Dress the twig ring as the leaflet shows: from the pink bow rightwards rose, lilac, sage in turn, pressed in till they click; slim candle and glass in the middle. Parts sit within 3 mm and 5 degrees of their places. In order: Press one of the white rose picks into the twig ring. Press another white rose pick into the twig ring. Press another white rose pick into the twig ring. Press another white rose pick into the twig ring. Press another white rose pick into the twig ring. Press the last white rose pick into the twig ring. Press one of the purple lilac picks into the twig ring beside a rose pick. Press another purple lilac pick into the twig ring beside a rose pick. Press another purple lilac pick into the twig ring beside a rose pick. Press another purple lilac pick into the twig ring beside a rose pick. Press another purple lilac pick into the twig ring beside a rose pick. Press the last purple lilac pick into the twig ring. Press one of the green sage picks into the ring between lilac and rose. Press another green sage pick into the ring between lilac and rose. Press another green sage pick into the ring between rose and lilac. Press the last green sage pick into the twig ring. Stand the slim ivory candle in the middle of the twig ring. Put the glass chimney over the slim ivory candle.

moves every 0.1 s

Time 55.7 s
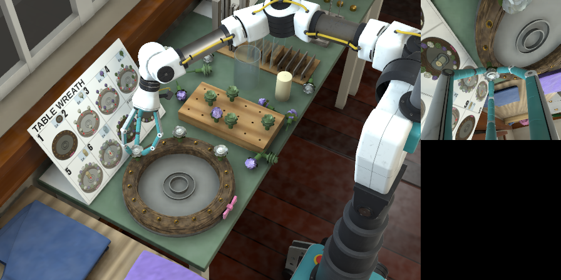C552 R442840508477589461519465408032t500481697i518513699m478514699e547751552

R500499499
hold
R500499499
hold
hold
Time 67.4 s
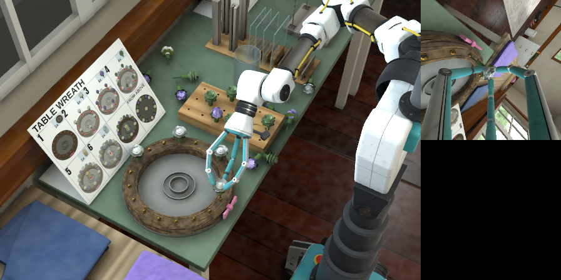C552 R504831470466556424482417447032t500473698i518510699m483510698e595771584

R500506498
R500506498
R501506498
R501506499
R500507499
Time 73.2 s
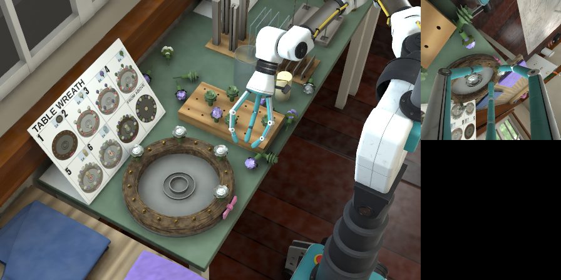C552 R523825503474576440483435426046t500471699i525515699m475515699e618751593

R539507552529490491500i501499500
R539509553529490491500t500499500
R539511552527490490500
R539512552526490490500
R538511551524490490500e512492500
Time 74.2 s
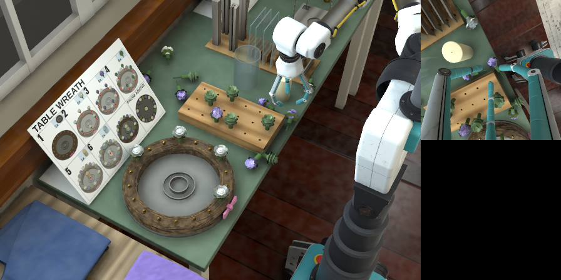C552 R561838556512599511505511401047t500470699i526514699m474515700e629743593

R532512543522491488500
R529511537520491488500
R526511534518492489500
R525514532516493489500
R521516528512495492500
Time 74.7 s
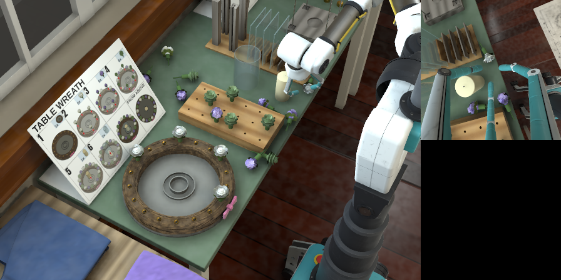C552 R575843575525588539521535409047t500470699i526514699m474515700e628746593

R516516521
R510513512
hold
R502502501501500500500
R500499499
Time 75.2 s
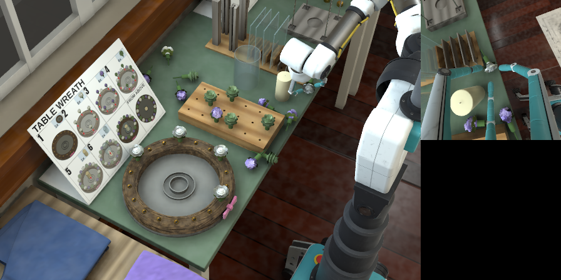C552 R578847580527586543524538411047t500470699i526514699m474515700e630749593

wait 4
R500498498
hold
hold
hold
R502506503e503498500
R503513507500501500500e504500500
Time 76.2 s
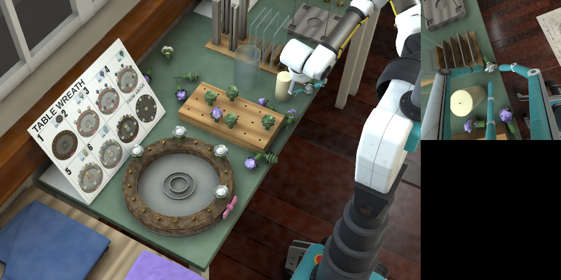C552 R578848581526586544523538411047t500470699i526514699m474515700e630749593

R505518510
R506520510
R506517508
R505513506t500502501i498499501m503498500e509510498
R503507503t500504501i496498501m505497500e508506499
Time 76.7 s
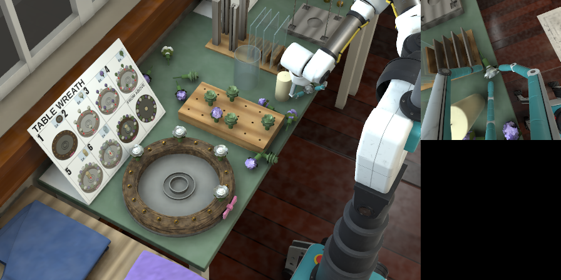C552 R581856585527586543523538410044t500471700i525514700m476514700e632751593

Rt500504500i496498500e506504499
Rt500506500i495497500m505497500
Rt500506500i498500500m501500500
Rt500505500
Rt500504498i492496497m507496497
Rt500510496i483490494m517490494
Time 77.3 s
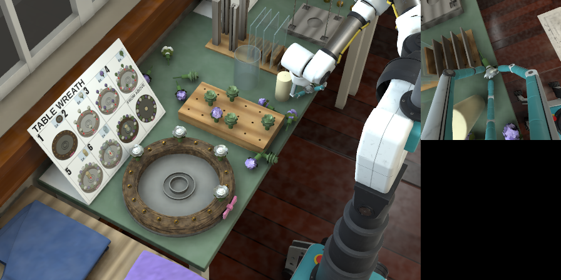C552 R581857585527586543523538410036t500477700i522513700m479512700e633752593

Rt500516494i475485491m524486491
Rt500517494m525487491
Ri476487491
Rt500516495
Ri475487491
Rt500515496
R500497498
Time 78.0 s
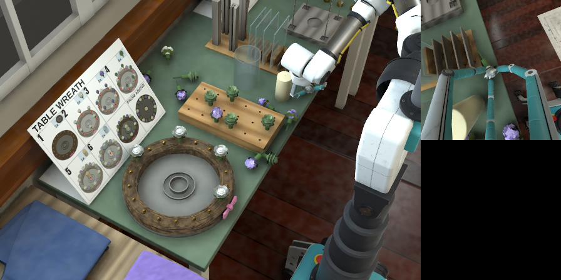C552 R581857585527586543523538410033t500479698i521512699m480511699e633752593

R497488494
R493477488
R485464479496499498500
R478456472492499497500
R474455470488498496500
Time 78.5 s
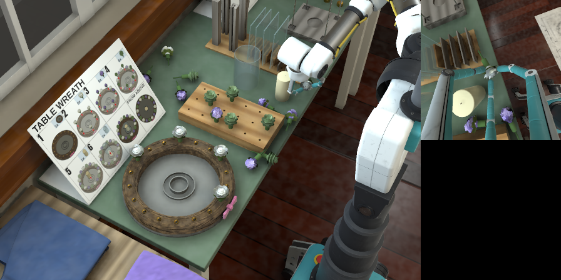C552 R576846579527587540524534409033t500479698i521512699m480511699e629749593

R475459470487498496500
R476464470487497496500e481480501
R475465470487497496500e478479500
R470463465484497496500
R464461459482496496500
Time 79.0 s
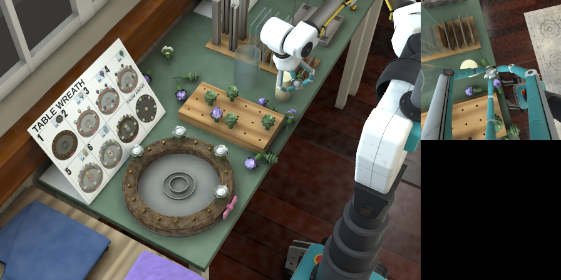C552 R566832567531592525529516406033t500479698i521512699m480511699e618740593

R460461453480496496500
R458463450480495497500
R456466449480496498500e460487491
R455469448480496498500i474488491m525488491e458489489
R455474446480496499500e458494487
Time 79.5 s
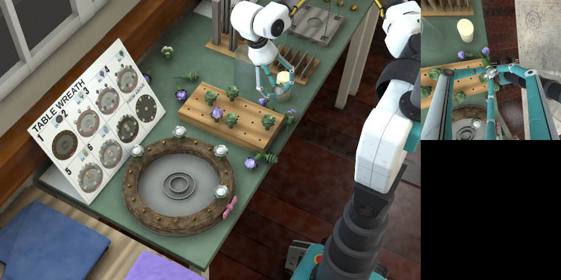C552 R546815542534594497536484408033t500479698i521512699m480511699e599733589

R454478445480496499500e457500485
R454481445480496500500e459505484
R453483444480496501500e459508482
R453487443481496502500e458512479
R453491443481496502500e458517477
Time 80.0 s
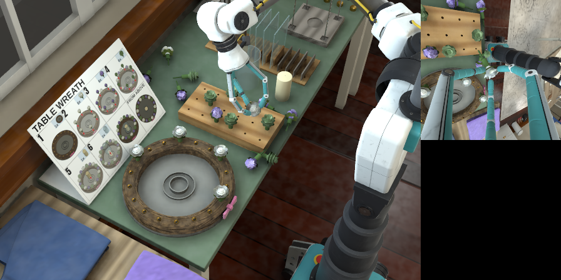C552 R525806517535589472542458420033t500479698i521512699m480511699e579734581

R452493443480497503500e461518476
R452497443480497503500e461522473
R452500443480498504500e464525472
R453505443480498504500e466530470
R454510444479498505500e467533467
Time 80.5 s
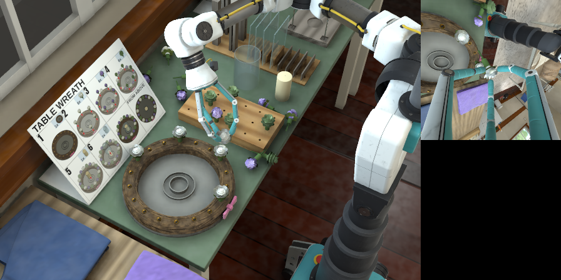C552 R505805493534580451547440436033t500479698i521512699m480511699e561744568

R455515445479498506500e468535464
R455521446479498507500e471538461
R457527447479499507500
R459532449480500507500t500514496m526489491
R462536453481500507500
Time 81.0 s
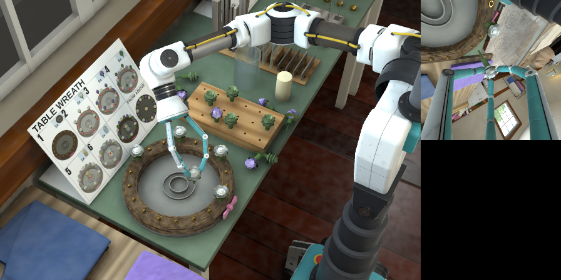C552 R483814466530561427556426462033t500479698i521512699m480512699e547761550

R468537460485501506500e482534451
R474537468489501505500e485525454
R484532479
R492525488
R498515495
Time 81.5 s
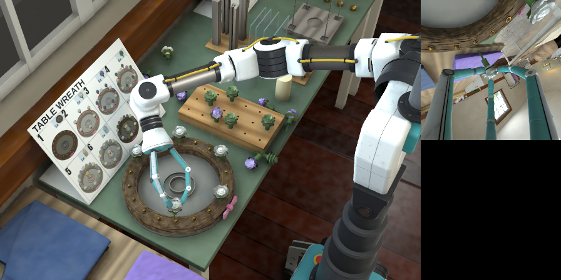C552 R472828452527550418560425474033t500479698i521512699m480512699e541772531

hold
hold
Ri474489491
hold
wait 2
R501500499t500523493i463482484m536483485
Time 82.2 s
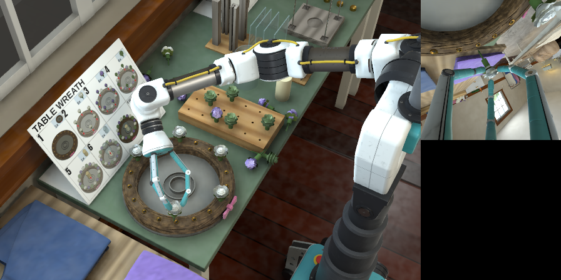C552 R471830452526551418560425473033t500479698i521512699m480512699e541773531

R501502500499500499500t500528490i457479479m543479480
R502505501499500497500t500528490i456478478m543478479
R502506501499500496500
R502506500i456478478m544478479
R502506499
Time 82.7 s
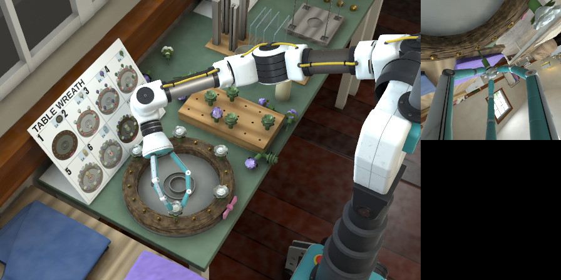C552 R472832453528548417558422474032t500480698i521512699m481512699e540774528

R502506499
R501506499
R501506499
R501506498
R501506498
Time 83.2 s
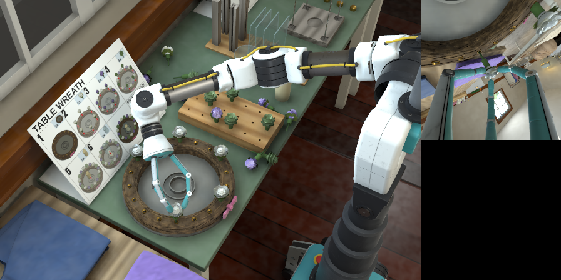C552 R472835453528548417557422474032t500480698i520513699m480512699e540775527

R501506498
R501506498
R501507498
R501507498
R501506498
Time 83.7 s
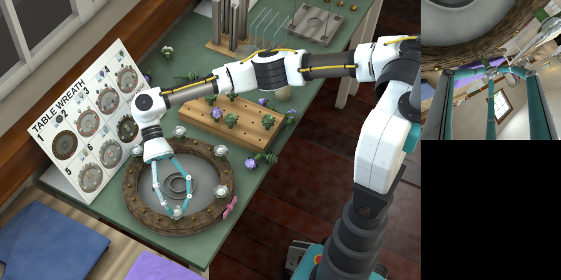C552 R472838453528549417557422474032t500480698i520513699m480512699e540776524

R501506498
R501506498
R501506498t500526491i456478478m545479478
R501506498
R502507497m544480479
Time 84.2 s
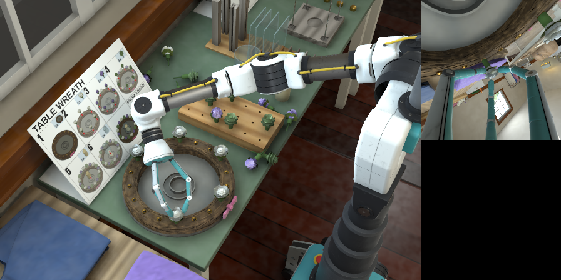C552 R472841453528548417557422474032t500481698i520514699m480512699e539777522

R502508497
R501510497t500523492
R502511497
R502511496t500521493i458474479m545477479
R501499498500500500500t500525490i461471480m542472480
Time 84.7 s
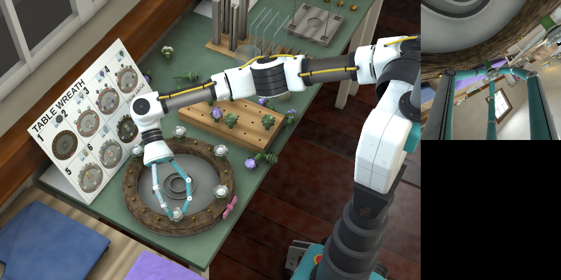C552 R472842454528547416558422475032t500485696i519518699m478516699e538777518

R502498497501500500500
hold
Ri460474480m542475480
hold
hold
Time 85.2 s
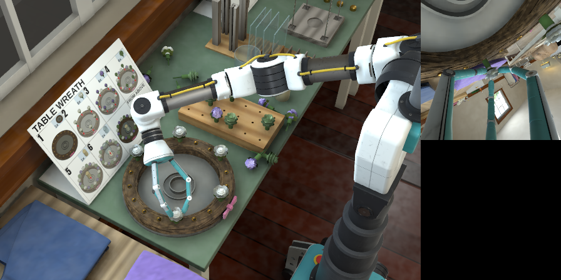C552 R472841454528548417557422475032t500483697i520515699m479513699e539777520

R501499498
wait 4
R501499499
hold
hold
Rt500528489m541476481
R502499498t500517494i475484490m526485490
R502500497501500500500t500503499i496497499m505497499
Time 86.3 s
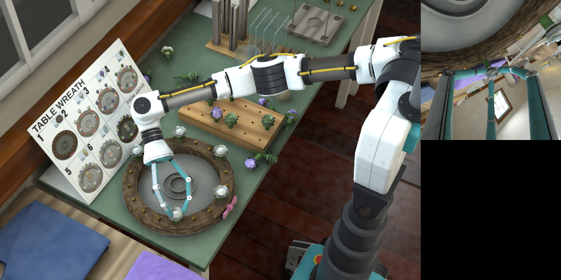C552 R472841454528548417557422474033t500482697i520515699m479513699e539777521

R502501496t500499500i501500500m499500500
Rt500499500i501501500m499501500
Rt500499500i501501500m499501500
Rt500498500i501501500m499501500
Rt500493501i504501500m497501500
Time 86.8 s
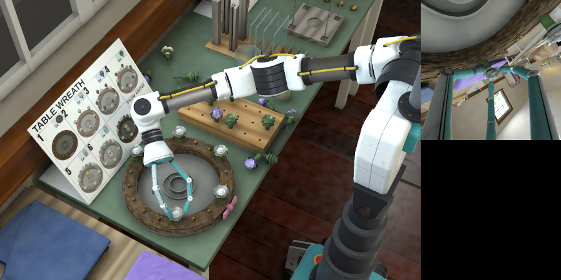C552 R472842453528548417557422474039t500479697i523517699m476515699e539777521

Rt500490502i505500500m496501500
Ri503499500m498500500
hold
Ri500499500
hold
R500496503
R497489511
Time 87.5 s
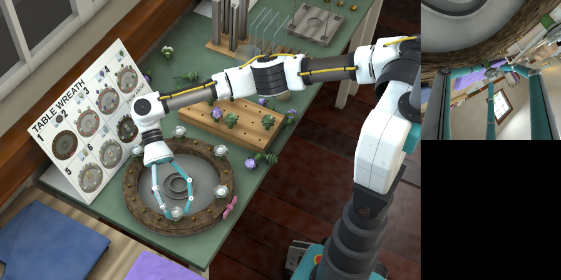C552 R472842453528548417557422474049t500470699i527516700m473516699e539777521

R493483517504500501500
R489481515512500504500
R487482507521500507500
R485486498528500510500
R485489494528500510500e491468504
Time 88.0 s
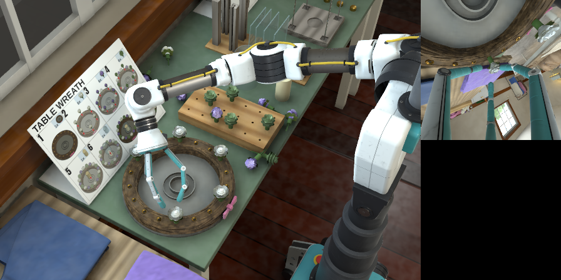C552 R466836459524566429562433459049t500470699i527516700m473516699e538769527

R486491495521500507500
R488493499512500504500
R493496500
R498498500502500501500
hold
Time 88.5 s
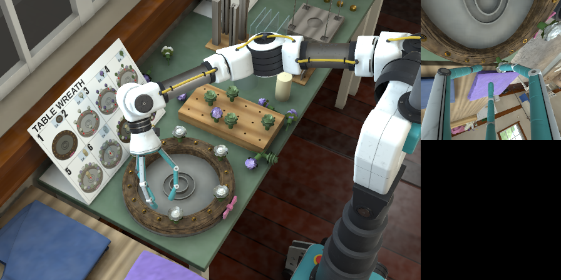C552 R461835460520580444566447447049t500470699i527516700m473516699e535762525

R501498499
hold
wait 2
R502500499
hold
hold
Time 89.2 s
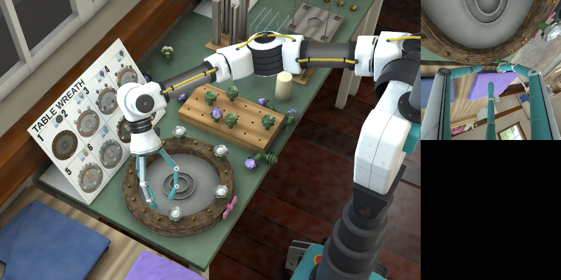C552 R462835460519581444566447447049t500470699i527516700m473516699e536762526

hold
hold
B506496500
B517489500
B526483500
